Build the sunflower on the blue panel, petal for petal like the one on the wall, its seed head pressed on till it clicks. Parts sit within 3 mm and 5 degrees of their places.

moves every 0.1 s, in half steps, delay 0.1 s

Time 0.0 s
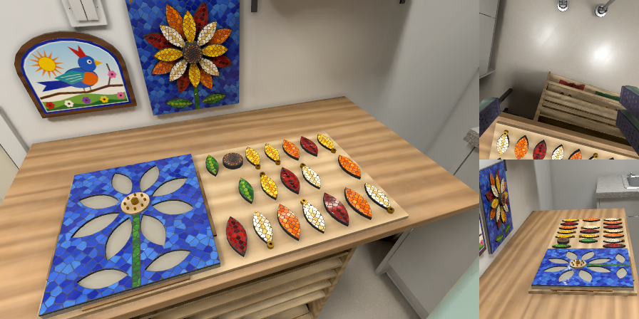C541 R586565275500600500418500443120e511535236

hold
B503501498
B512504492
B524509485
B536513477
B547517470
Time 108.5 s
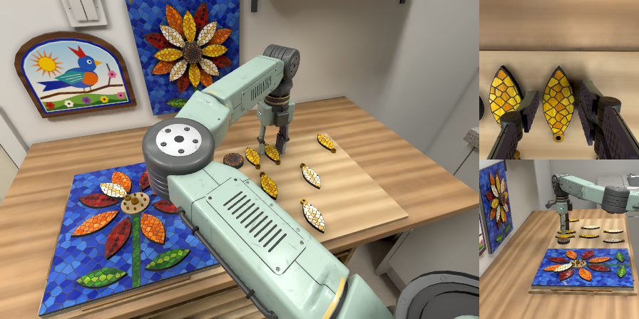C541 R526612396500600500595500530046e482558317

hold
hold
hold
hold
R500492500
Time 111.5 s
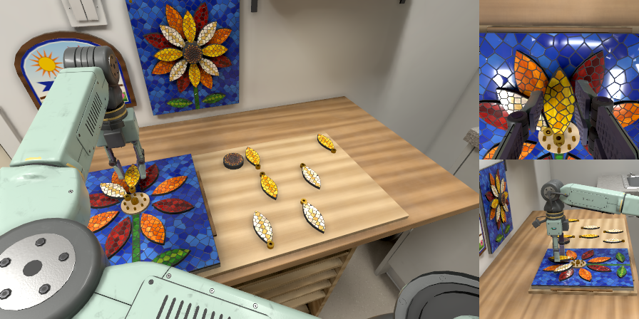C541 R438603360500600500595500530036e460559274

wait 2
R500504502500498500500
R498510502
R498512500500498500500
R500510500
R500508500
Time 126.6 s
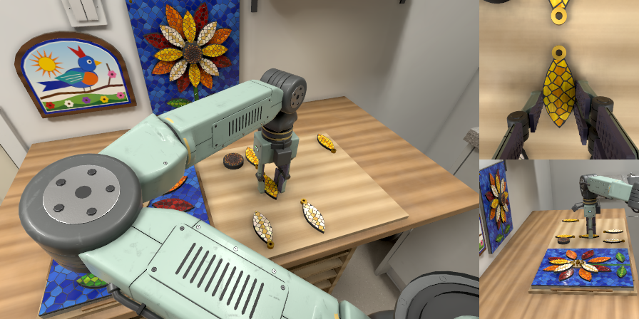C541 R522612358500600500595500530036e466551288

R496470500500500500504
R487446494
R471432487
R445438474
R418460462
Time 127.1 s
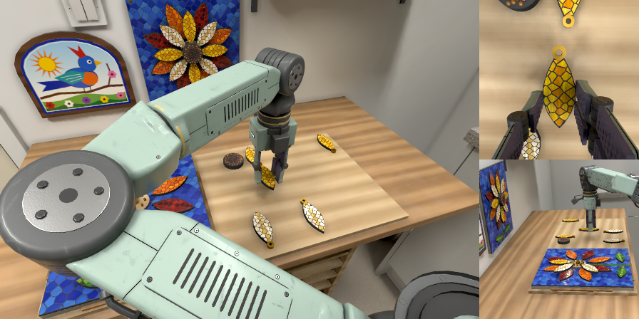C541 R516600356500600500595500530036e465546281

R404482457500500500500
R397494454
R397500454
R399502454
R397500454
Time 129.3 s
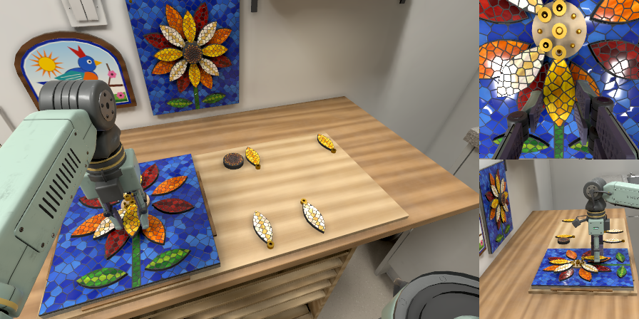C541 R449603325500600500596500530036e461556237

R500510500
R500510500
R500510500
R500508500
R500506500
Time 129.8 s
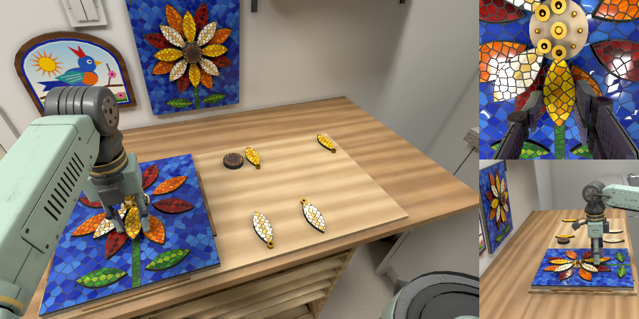C541 R449606325500600499596500529036e461558237

R500506500
hold
R500502500
hold
hold
R500500500500500500510
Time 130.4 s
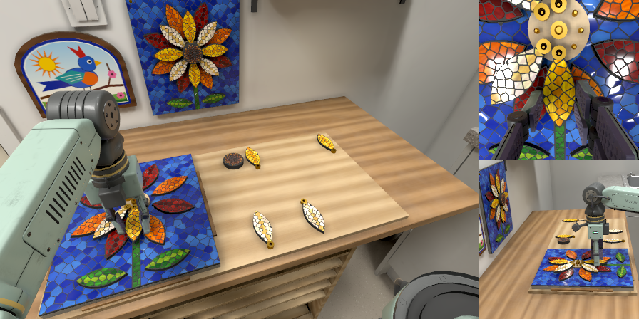C541 R449607325500600499596500529036e461558237

R500500500500500500504
R500496500
R500488500
R500478500
R500470500
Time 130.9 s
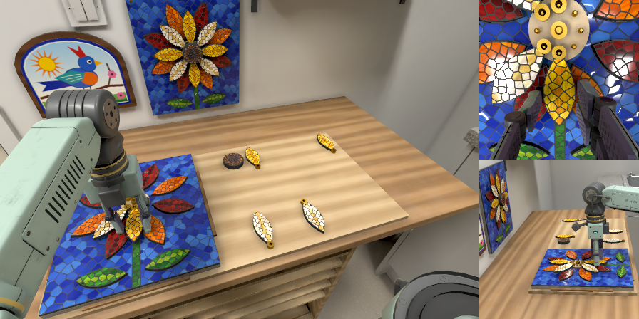C541 R449605325500600499596500529040e461557237

R520468502
R552468506
R584476507500500500512
R604486510
R610496510500500500500
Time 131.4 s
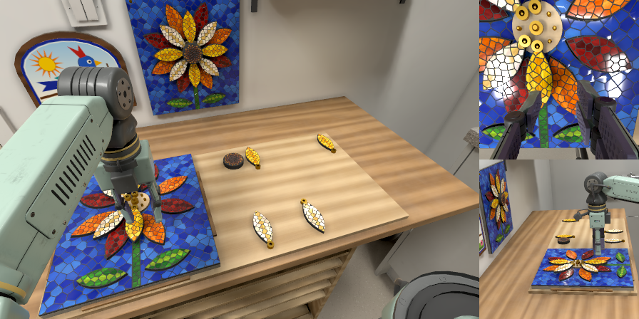C541 R461598326500600499596500529041e462552238

R611500513
R613502513
R615500511
R613500511
R613500511500498498500
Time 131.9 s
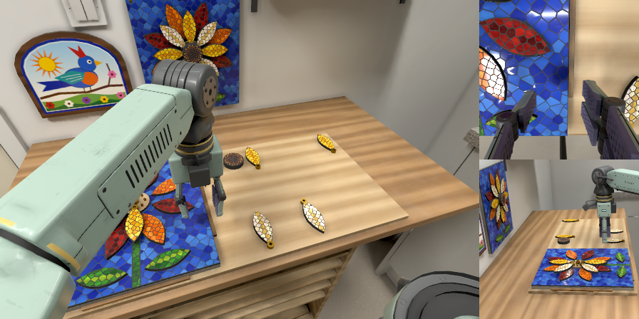C541 R490598329499600499596501529052e463546245

R613500513e495496562
R613500513e491508576
R611500513e497502580
R612500511e502506593
R613502511502500498500e511500598
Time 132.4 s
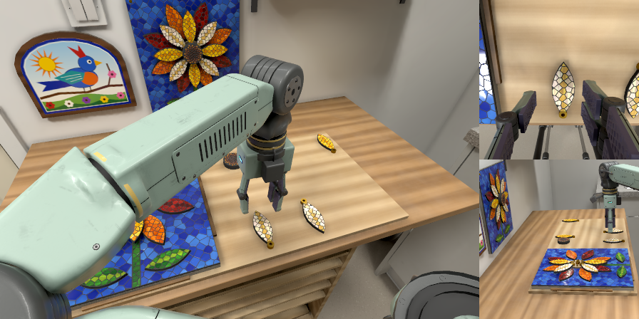C541 R519598332499600499596501530052e463544265

R609508512e517504603
R599518511e521510601
R579532509e519514583
R550538504e514508550
R526534501e507506525
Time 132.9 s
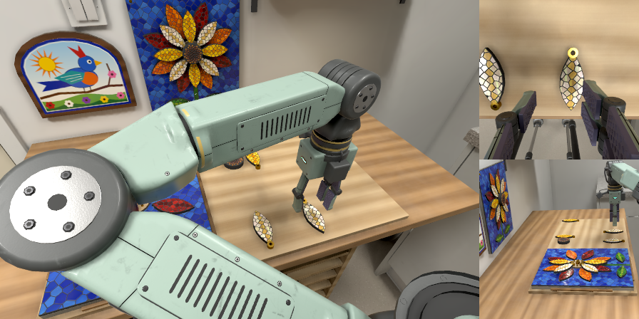C541 R543602335500600500596500530052e468546287

R510522501e501508510
hold
R500502500
hold
hold
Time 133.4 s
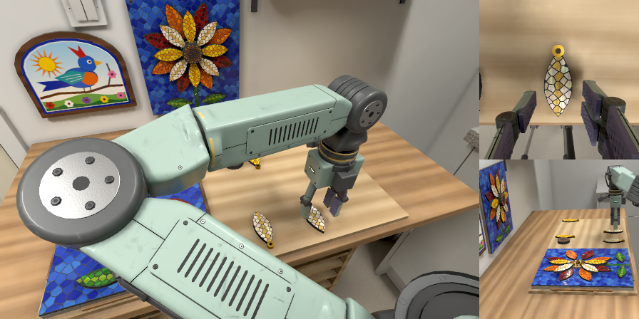C541 R545606335500600500595500530052e468547289

R498506500
R498514500
R498520500
R500522500
R500520500
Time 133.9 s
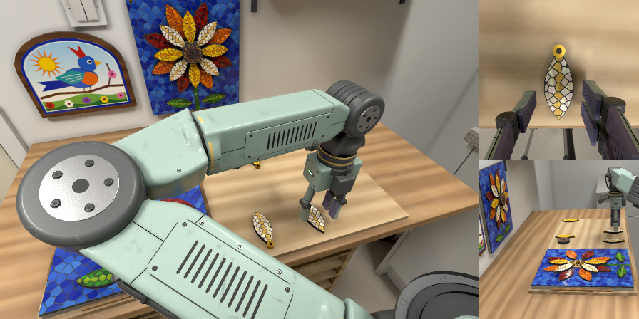C541 R545609335500600500596500530052e467548289

R500516500
R500510500
hold
R500502500
R500502500500500500477
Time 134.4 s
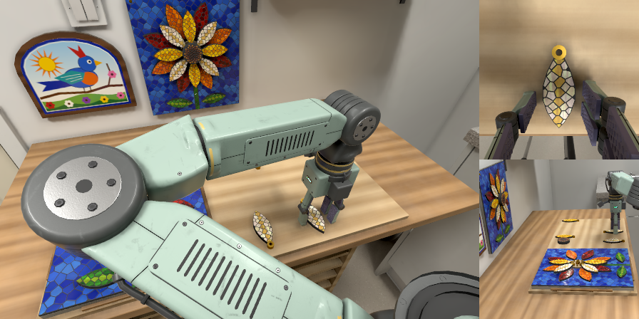C541 R545612335500600500596500530052e467549289

R500500500
hold
hold
hold
hold
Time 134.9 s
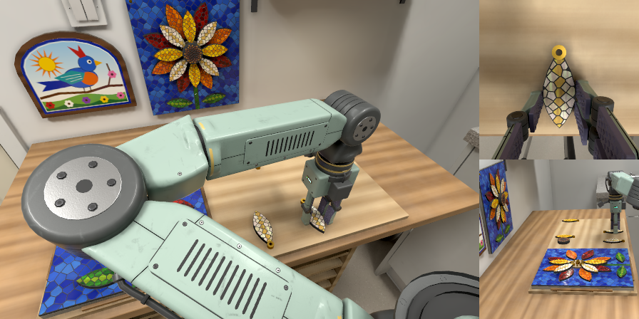C541 R545612335500600500596500530036e467549289

R500498500
R500486500
R498468500500498500504
R484444500500490500500
R464428500500482500500
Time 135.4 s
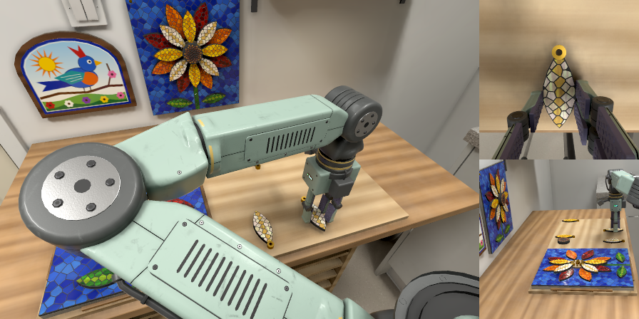C541 R545608335500600500595500531036e467546287

R430440500500474500500
R403464499498472500500
R385486499498470500500e472524412
R381496499500470502500
R383502499500472502500
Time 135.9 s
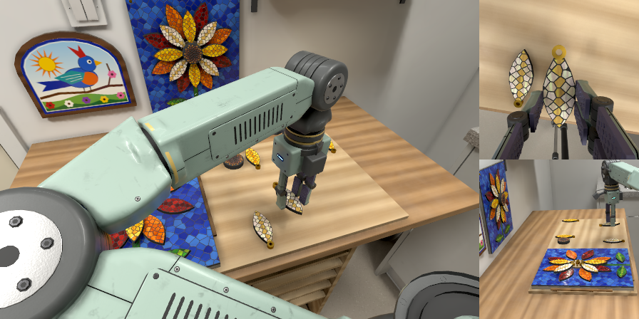C541 R523597335501600500586499552036e462548266

R383502499500472502500
R381502499500470502500
R383500501500470502500
R383500501500472502500
R383500501500472502500
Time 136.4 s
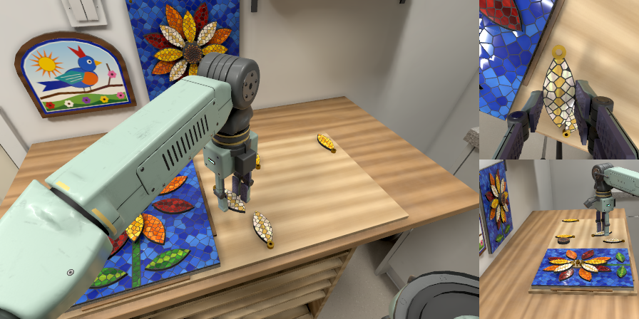C541 R493597334501600500569499572036e460552251

R381502499500470502500
R385504499500472502500e499514478
R398510498500474502500
R417518501500480502500
R449524502502488502500
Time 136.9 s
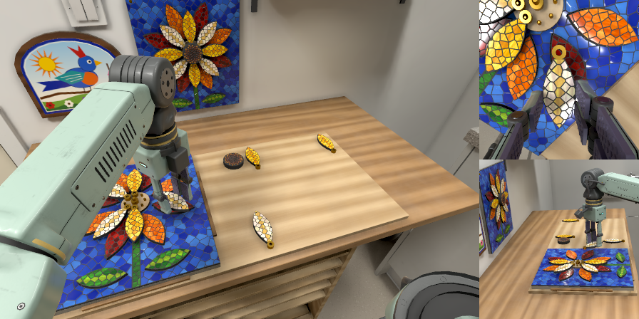C541 R465599334501600500550500587036e460555246

R476524501502494502500
R492516501
hold
hold
hold
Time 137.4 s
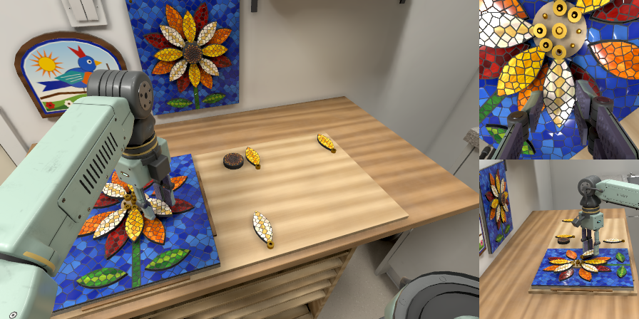C541 R460603334500600500546500589036e460557245

R500502500
R500506500498502500500
R500508500
R500510500
R500510500
R500510500
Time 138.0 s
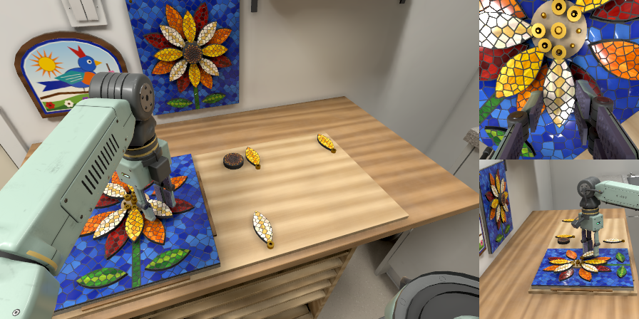C541 R460605334500600499547501588036e459558245

R500510500
R500508500
R500506500
R500504500
hold
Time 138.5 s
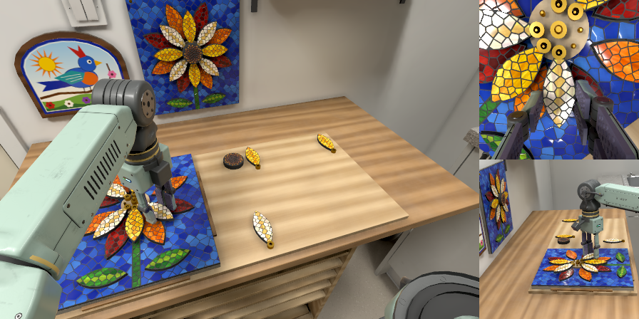C541 R460607334500600499547501588036e459559245

hold
hold
R500500500500500500510
R500500500500500500504
R500492500
R500480500500502500500
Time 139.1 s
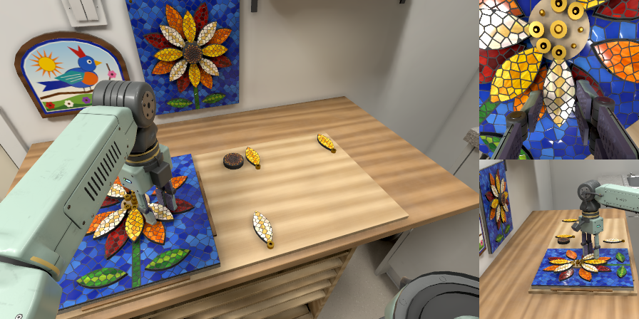C541 R460607334500600499547500588040e459559245

R514466500500510500500
R540458499500520500500
R569462496500530500512
R591478494500536500500
R601492493500538500500
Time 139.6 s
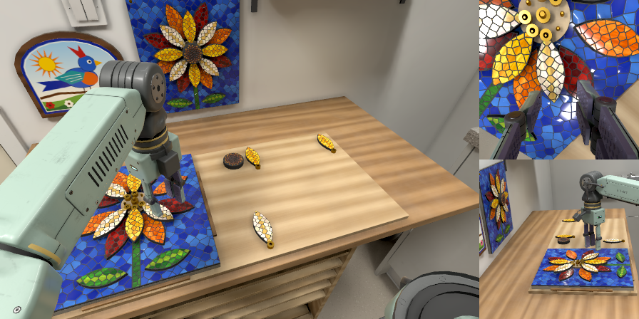C541 R470598334500600500561500580041e460555246

R603498496500538500500
R603500496500538498500
R605502494500540498500e496504534
R603504494498538498500e495504542
R603508494498538498500
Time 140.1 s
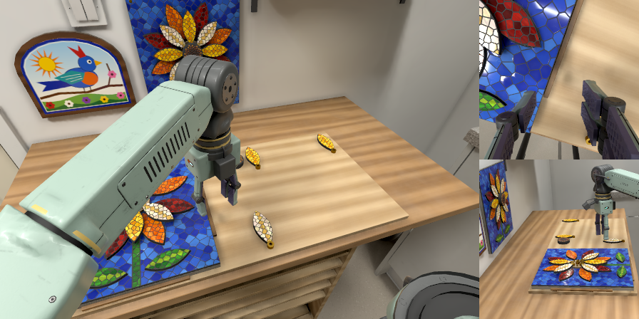C541 R496598332499600500584501554052e460554253

R591518496500536498500
R571532496500530498500
R545538497500522498500
R522532499500512498500
R508522499
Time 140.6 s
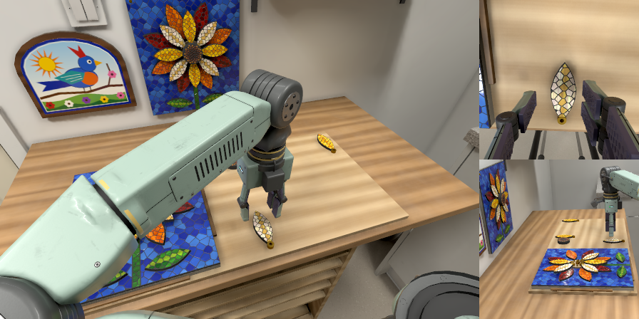C541 R515604331500600500595500531052e459556261

hold
hold
hold
hold
R500508502
R500514502
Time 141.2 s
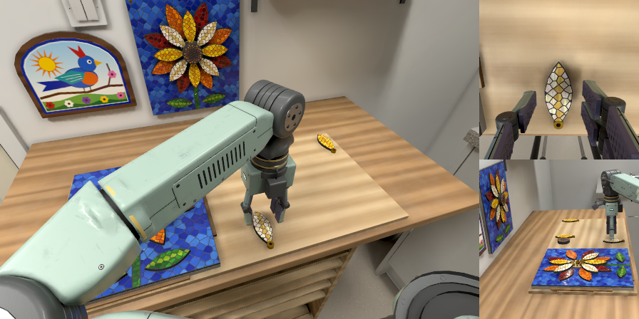C541 R515606331500600500595500530052e459557261

R500520500
R498520500
R498520500
R500516500
R500512500
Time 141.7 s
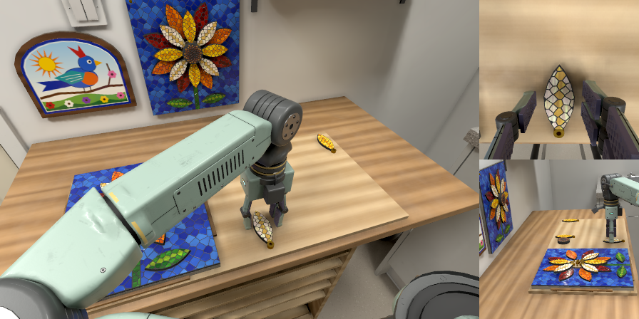C541 R515611331500600500595500530052e458559261

hold
R500502500
R500500500500500500477
hold
hold
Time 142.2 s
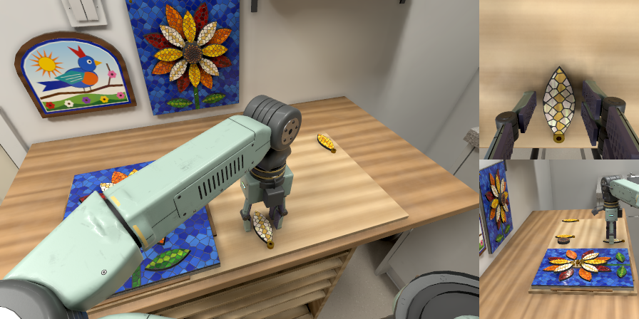C541 R515612331500600500595500530049e458560261

hold
hold
hold
R500498500
R500486500
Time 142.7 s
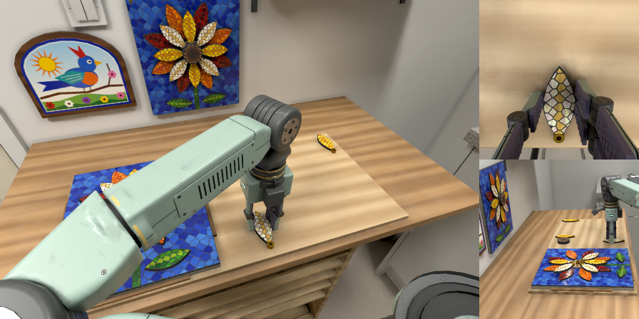C541 R515612331500600500595500530036e458559261

R498470500500502500504
R489448505500510500500
R472432513500520500500
R443440526500528500500e505480491
R417462537500532500500e505482489
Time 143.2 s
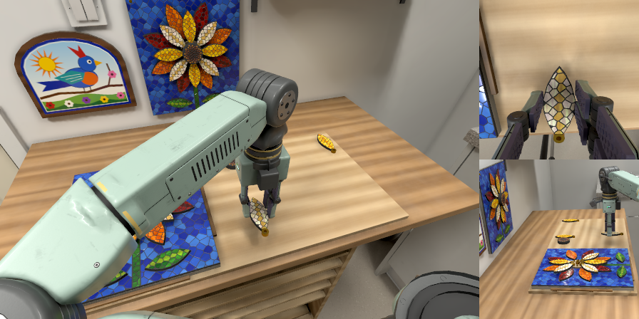C541 R509600334500600500598499518036e459555260

R402482543500534502500e503492492
R398494545500534502500e505486494
R396500547500534502500e502492502
R394500548502534502500e499504512
R398502547502534502500
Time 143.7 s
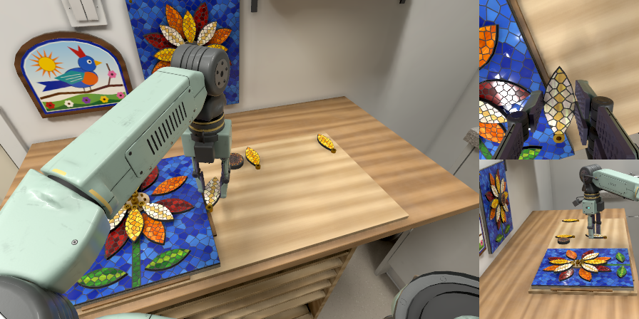C541 R483597345501600500599499488036e460554260

R398502547502534502500e501502524
R398502545502534502500e505486527
R400504545502534502500e504492533
R415512539502530502500
R430522532500524502500
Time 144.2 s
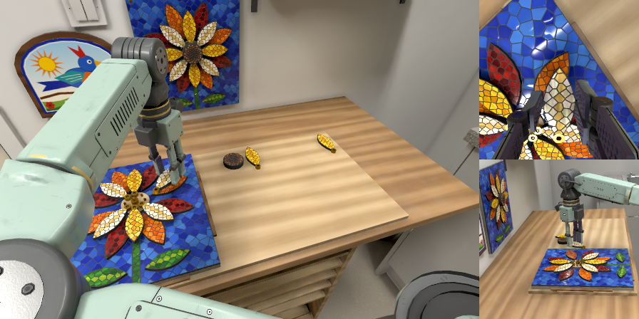C541 R458598356501600500592499460036e460555268

R458524519500514502500
R479524512
R493516505502502502500
hold
hold
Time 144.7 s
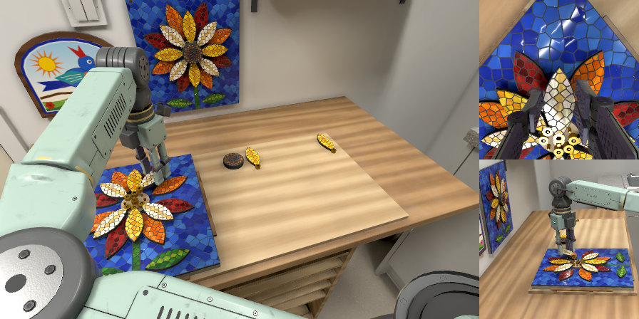C541 R452603359500600500589500454036e460557270

hold
R500502500
R500506500
R500510500500498500500
R500512500
R500510500
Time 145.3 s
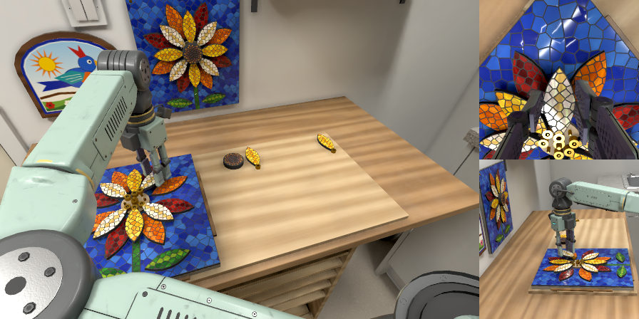C541 R452604359500600500589500454036e459558270

R500510500
R500508500
R500508500
R500506500
R500504500
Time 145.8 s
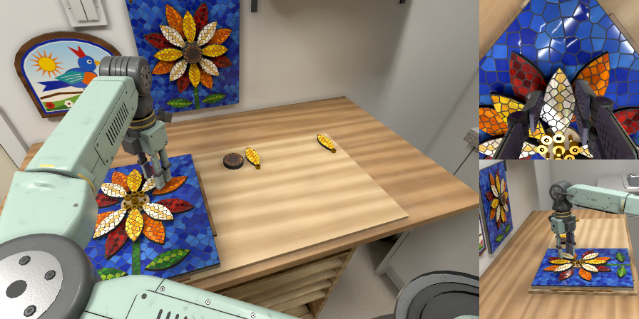C541 R452607359500600500589500454036e459559270

hold
hold
R500500500500500500510
R500500500500500500504
R500498500
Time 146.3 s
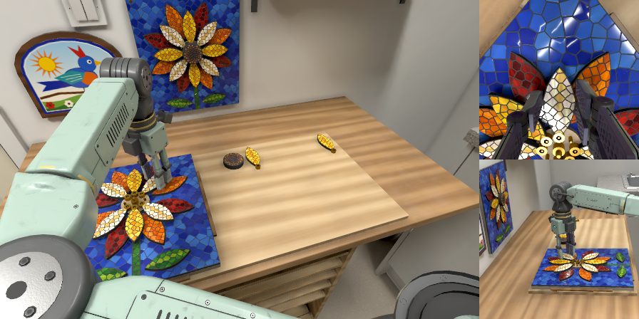C541 R452607359500600500589500454041e459559270

R500486500
R504474502500498500500
R524460515500488500500
R547458529500478500506
R571468546500472500500
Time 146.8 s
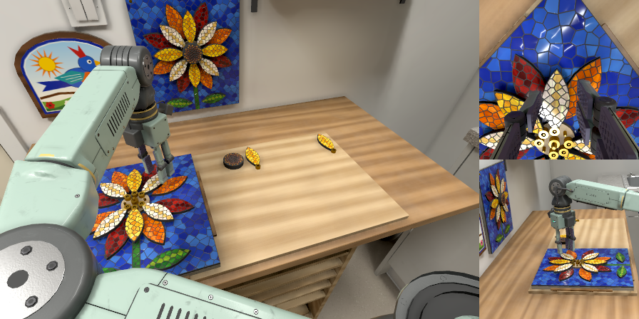C541 R457600362500600500592500462040e461555273

R586484556500468500500
R594496561500466500500
R594500561500466500495
R592502559500468500500
R594500559500468500500
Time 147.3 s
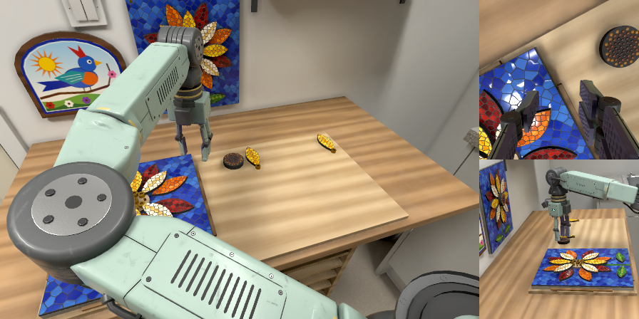C541 R480598377500600500599500490042e466551289

R592500559500466498500
R594500561502466498500
R590504559502468500500
R586510554500468500500
R569524544500472500500
